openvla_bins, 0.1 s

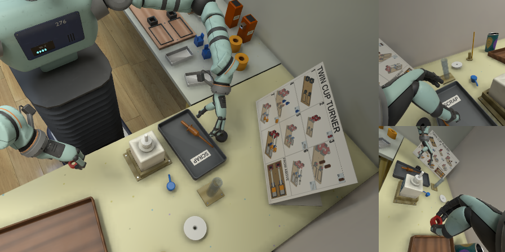R -305 95 745, -10 48 87, 98 20 0, 18, tips 13 23 105, 18 54 105, 4 53 105. L 54 -4 954, -57 61 55, -52 -78 34, 68, tips 12 1 105, 18 -79 106, 3 -79 105. Base. Camera 973, 10 -48 -87

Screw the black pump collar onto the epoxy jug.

128 128 128 128 128 128 7 128 128 128 128 128 128 128 128 128 137 130 138 136 139 121 215 128 128 128 128 128 128 128 128 128 128 128 128
